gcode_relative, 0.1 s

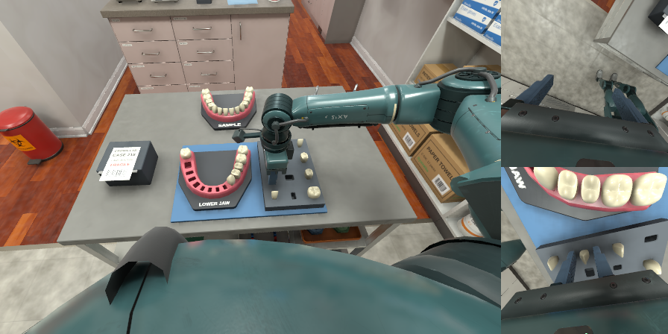R 427 -203 907, 0 0 -100, 96 -27 0, 33. L 366 443 1153, 0 0 -100, 0 -100 0, 110. Base. Head -20 52. Camera 100 -25 1408, 58 -21 -79, -34 -94 0

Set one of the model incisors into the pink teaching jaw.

T1 G91 G1 X0.1 Y-0.2 Z-0.5 A0.0 B0.0 C0.0 S0.0
